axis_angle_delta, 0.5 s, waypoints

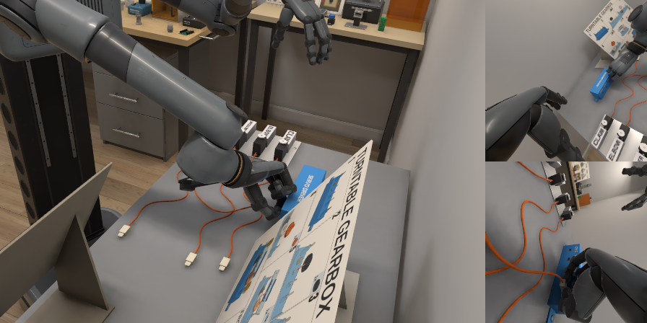R 693 114 32, 58 26 -77, -26 96 12, 1, tips 17 32 107, 25 55 109, 6 45 63, -14 43 57. L 490 354 246, 0 0 -100, -100 0 0, 96, tips 17 13 122, 29 -106 123, 6 -107 125, -18 -107 121. Base. Camera 1064 -431 564, -56 62 -55, 71 70 8

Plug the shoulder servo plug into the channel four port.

right position: 0.1 0.0 0.0; rotation: -0.19 -0.18 -0.96 0.5; gripper: 0.1; thumb: 0.4 2.1 -1.2; index: -0.1 -1.9 -1.4; middle: 0.0 0.0 0.0; ring: 0.0 0.0 0.0
left position: 0.2 0.1 -0.1; rotation: -0.36 0.93 0.01 0.1
base: 0.0 0.0 0.0
